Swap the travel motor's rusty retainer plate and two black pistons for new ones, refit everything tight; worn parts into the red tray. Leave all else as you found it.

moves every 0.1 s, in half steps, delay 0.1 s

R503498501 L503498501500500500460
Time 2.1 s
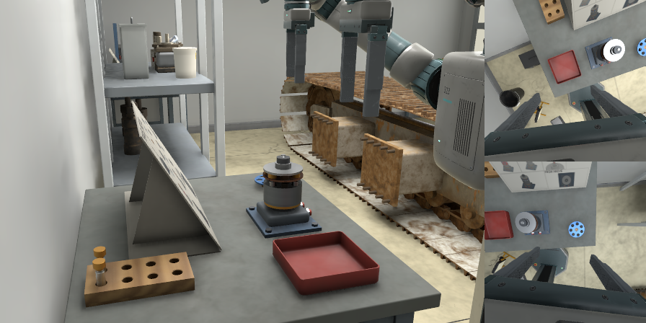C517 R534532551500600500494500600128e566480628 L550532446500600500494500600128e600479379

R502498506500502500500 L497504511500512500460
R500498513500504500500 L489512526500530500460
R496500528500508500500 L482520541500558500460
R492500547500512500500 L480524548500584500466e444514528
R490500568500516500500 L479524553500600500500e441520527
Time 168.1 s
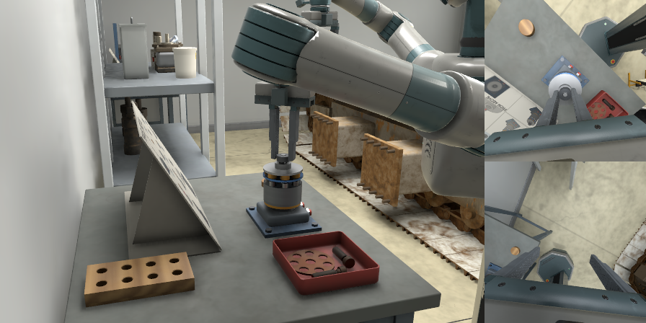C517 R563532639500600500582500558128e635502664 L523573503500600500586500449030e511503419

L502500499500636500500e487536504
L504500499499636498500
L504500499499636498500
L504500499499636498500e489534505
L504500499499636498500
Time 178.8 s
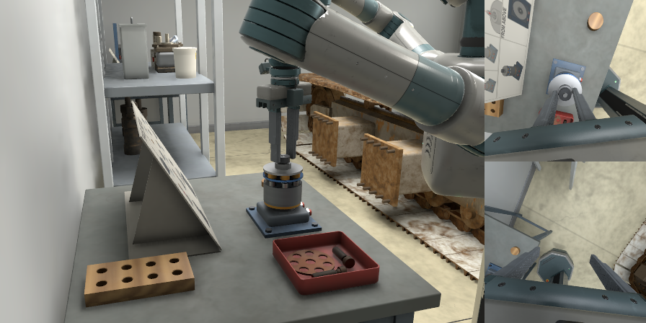C517 R563532640500600500582500558128e635502664 L523573503500600500572500569038e514495419

L501498497500364500500
L501498497501364502500
L503498497501366502500e521458508
L501498497500366500500
L501498497500366500500e525454513
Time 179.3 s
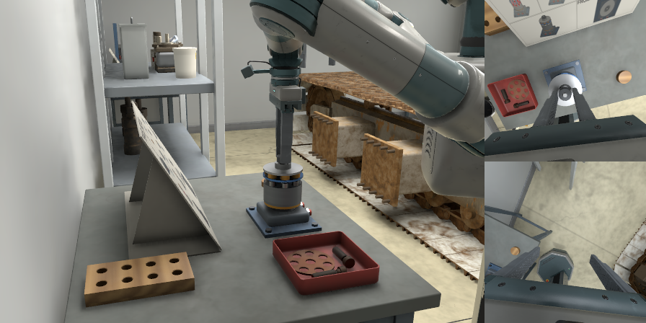C517 R563532640500600500582500558128e635502664 L523573503500600500477500597038e518486421

L502498499502372499500
L501498497501410502500
hold
L501500497500486500500
hold
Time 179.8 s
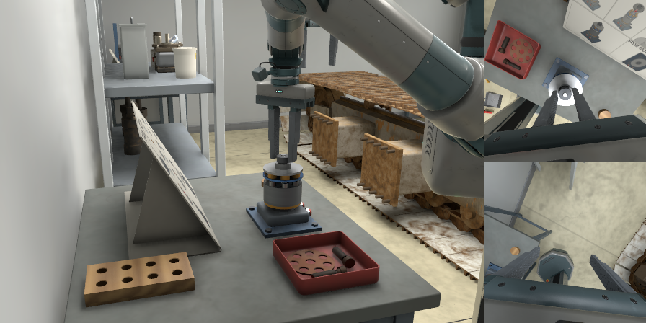C517 R563532640500600500582500558128e635502664 L523573503500600499419500559038e523478423

hold
L501498497500500500482
hold
hold
hold
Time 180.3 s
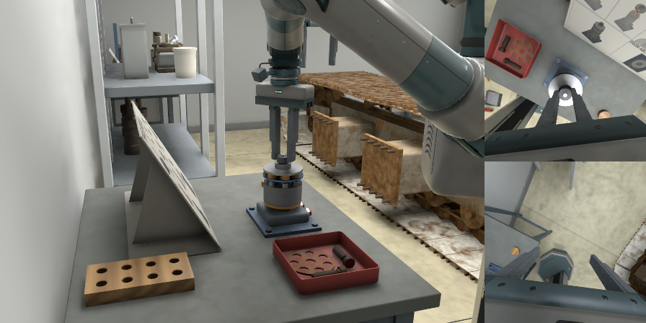C517 R563532639500600500582500558128e635502664 L523573503501600499419501558030e523478423

L501498497501508502500
L501498497503548501500
L501498497502592499500e481532491
L501498497502622499500
L501498497502632499500
L501498497502636499500
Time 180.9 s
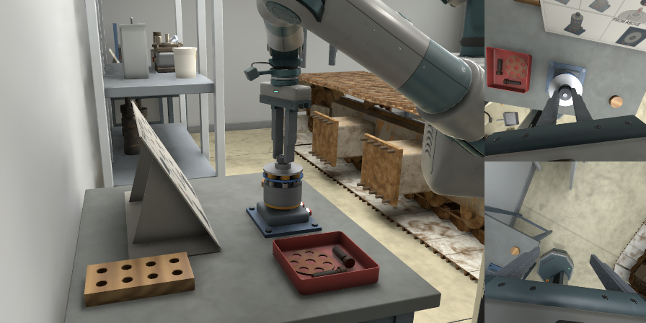C517 R563532640500600500582500558128e635502664 L523573503500600499452501588030e520482421

L502498499502636499500e477546493
L502498499500636500500
L502498499500636500500
L502498499500636500500e481542500
L502498499500636500500
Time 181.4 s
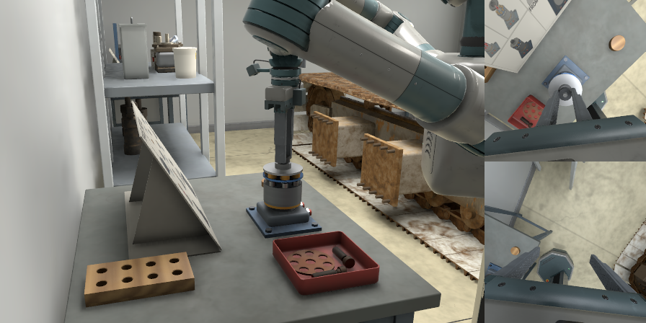C517 R563532639500600500582500558128e635502664 L523573503500600499552501586030e515493420

L502500499500636500500e485538498
L502500499500636500500
L502500499500636500500
L502500499499636498500e484538503
L502500499499638498500
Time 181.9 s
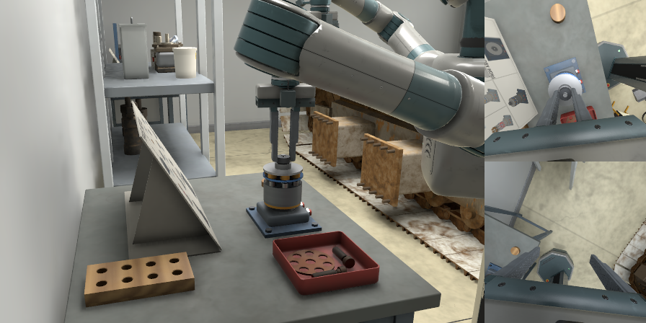C517 R563532639500600500582500558128e635503664 L523573503499600500600501498030e512501419

L502500499499638498500
L502500499499636498500e487534500
L502500499499636498500
L502500499499636498500
L502500499499636498500e489534505
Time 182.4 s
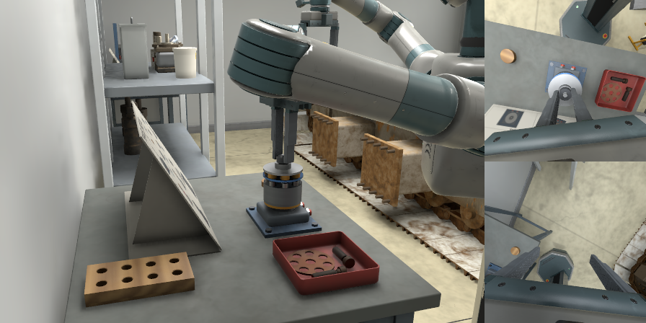C517 R563532639500600500582500558128e635502664 L523574503499600500548500412030e509509419

L504500499499636498500
L504500499500636500500
L504500499500636500500e490534509
L504500499500638500500
L504500499500638500500
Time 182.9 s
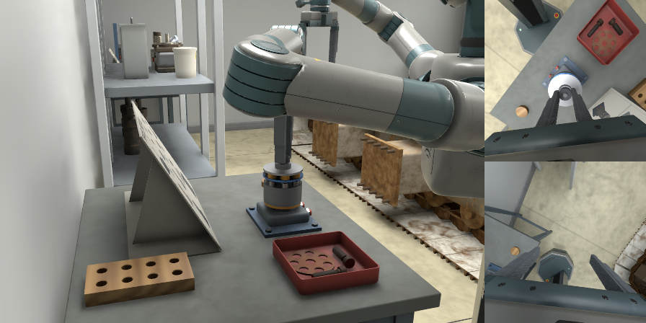C517 R563532640500600500582500558128e635502664 L523574503500600500449500414030e507516420

L502500499500630500500e492530509
L501500497500590500500
hold
L501500497500514500500
hold
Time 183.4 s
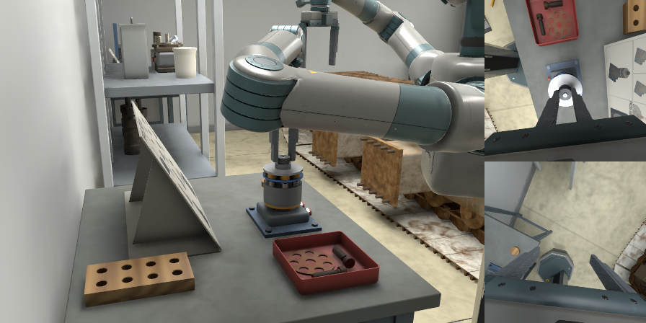C517 R563532640500600500582500558128e635502664 L523574503500600500402500478030e506521421

hold
L501498497500496500510
L501498497500486500508
L501498497500446500500
L503498497500402500500
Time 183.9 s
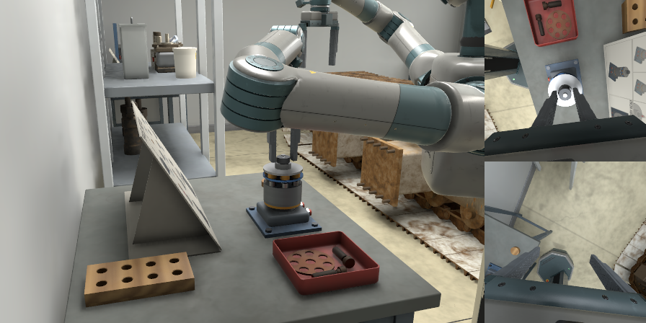C517 R563532640500600500582500558128e635502664 L523574503500600500403500477038e506521421

L503498497500372500500e507470496
L501498497500360500500
L501498497500358500500
L501498497500358500500e509468495
L501498497500358500500
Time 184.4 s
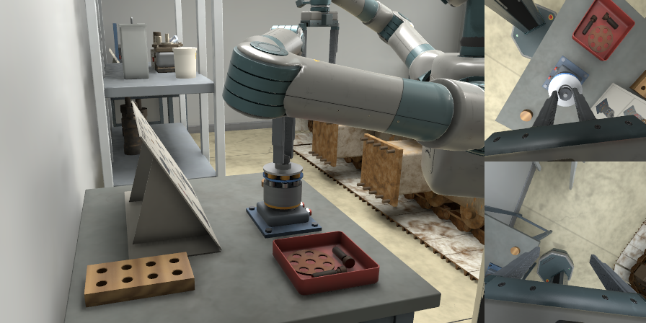C517 R563532640500600500582500558128e635502664 L523574503500600500458500409038e507515420

L501498497501358502500
L501498497501356502500e510468497
L501498497500358500500
L501498497500358500500e512462498
L501498497500358500500
